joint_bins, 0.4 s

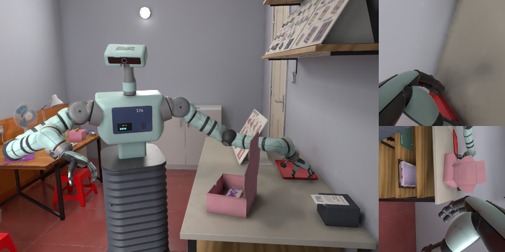R joints 27 63 -10 123 104 -75 -38, 464 -225 173, 54 2 -84, -3 100 0, 56, tips 13 5 105, 18 73 105, 4 74 105. L joints 18 54 23 56 31 -82 45, 361 774 22, -35 19 -92, -52 -85 2, 60, tips 13 -2 105, 18 -75 105, 3 -76 105. Torso joints 225. Base. Camera 1534 -150 573, -94 28 -20, 29 96 -2

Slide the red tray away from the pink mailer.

128 128 128 128 128 128 128 178 128 128 128 128 128 128 128 128 128 99 134 139 136 132 134 117 176 128 129 128 128 127 128 128 130 128 128 128 128 128
